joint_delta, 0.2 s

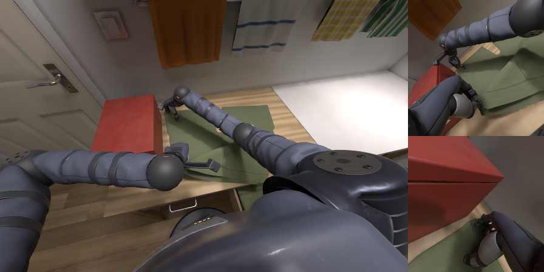R joints 46 14 -39 70 30 -64 15, 679 -96 161, -1 5 -100, 96 29 1, 68, tips 15 5 125, 21 88 126, 4 88 125, -13 88 122, -27 87 110. L joints 73 12 -94 133 36 -101 94, 329 -55 259, 0 0 -100, -93 37 0, 0, tips 18 -48 121, 16 -61 126, 4 -57 125, -12 -51 122, -27 -53 109. Torso joints 679. Base. Head -25 55. Camera 115 -31 724, 52 -24 -82, -42 -91 0

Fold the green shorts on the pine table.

R498501500501502498500480t500520498i500489499m500494499r500495500l499498499 L500500501500501500500500t502475486i504522491m501510495r500500500l500500500 B500500500
